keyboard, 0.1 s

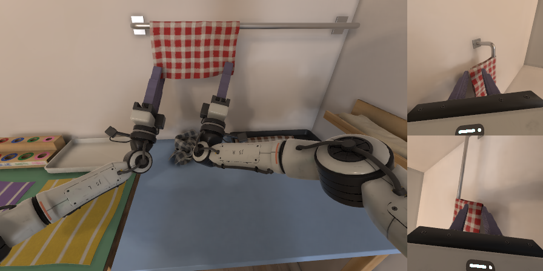R 71 126 565, 24 -66 71, -5 72 69, 41. L -134 135 551, 15 -68 72, 5 -72 -69, 40. Base. Head 0 32. Camera 427, 0 53 85, 100 0 0

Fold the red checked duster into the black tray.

R> r1 w2
